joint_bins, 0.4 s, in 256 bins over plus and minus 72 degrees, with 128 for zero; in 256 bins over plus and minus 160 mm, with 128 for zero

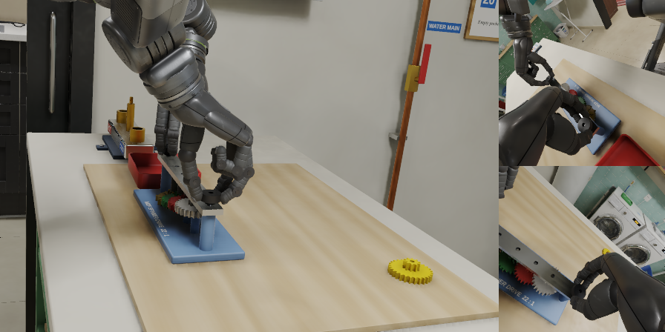R joints 117 38 -122 125 57 -63 93, 441 -119 101, -1 0 -100, 100 8 -1, 17, tips 17 30 124, 24 62 125, 6 63 126, -9 40 61, -21 40 55. L joints 101 39 -105 92 131 -64 -69, 441 106 102, -1 1 -100, 33 94 1, 18, tips 16 -31 124, 24 -63 125, 5 -64 125, -10 -40 61, -21 -39 55. Torso joints 294. Base. Camera 194 -827 355, 37 89 -28, 93 -36 10

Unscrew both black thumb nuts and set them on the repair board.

136 137 115 118 162 174 41 7 128 128 128 128 128 128 128 128 128 128 129 126 127 128 126 147 136 105 155 95 169 206 6 128 128 128 128 128 128 128 128 128 128 127 125 127 127 126 128 128 128 128
